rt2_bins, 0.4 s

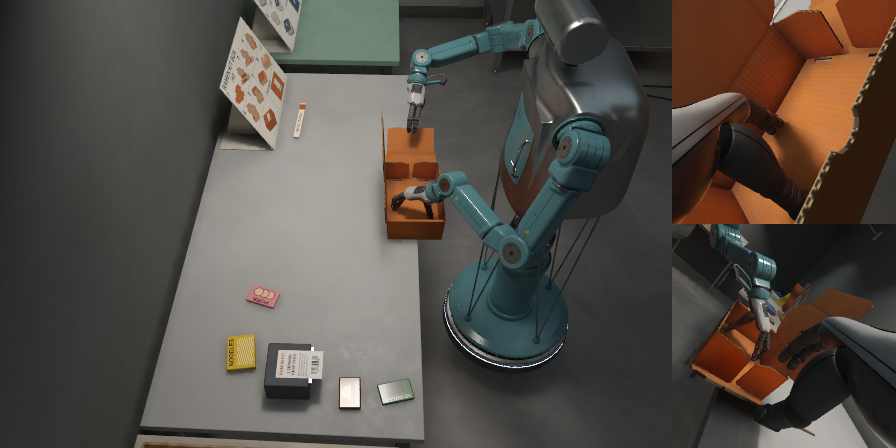R 399 -240 133, 10 47 -88, 18 86 48, 59, tips 16 10 124, 21 84 125, 5 84 125. L 403 33 15, 3 0 -100, -89 45 -3, 96, tips 15 14 122, 21 -106 124, 4 -107 125. Base. Camera 575 1351 1485, 4 -65 -76, -100 -3 -2

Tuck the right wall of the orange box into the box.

0 136 71 109 130 128 134 96 128 128 128 128 128 128 128 128 128 128 128 128 128 128 128 17 128 128 128 128 128 128 128 128 128 128 128 128
